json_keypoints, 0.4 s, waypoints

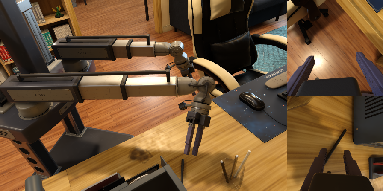R 740 -210 70, -9 -73 -68, -59 -51 62, 32. L 689 228 8, 34 3 -94, 17 -99 3, 80. Camera 793 -670 721, -31 71 -64, 95 30 -12
{"right": {"points": [751.1, -122.7, 151.8, 755.4, -196.4, 53.6, 724.4, -223.1, 86.3]}, "left": {"points": [648.5, 223.7, 121.2, 697.4, 178.3, 9.7, 680.5, 276.8, 7.0]}}

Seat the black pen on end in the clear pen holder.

{"right": {"points": [724.6, -134.3, 141.2, 746.3, -202.4, 41.3, 699.7, -220.3, 57.1]}, "left": {"points": [648.3, 223.7, 121.0, 697.3, 178.3, 9.5, 680.5, 276.8, 6.8]}}
